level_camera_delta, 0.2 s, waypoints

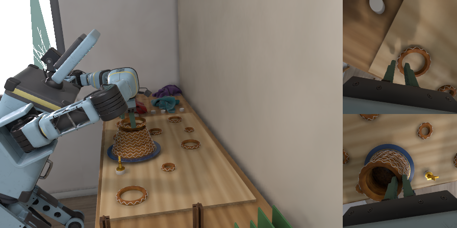R -181 484 1294, 8 100 1, 15 0 -99, 15. L -309 599 1747, -1 100 0, 48 1 -88, 24. Base. Camera 652, -1 32 95, 100 4 0

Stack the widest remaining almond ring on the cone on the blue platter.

R495503505500499501495 L500500500
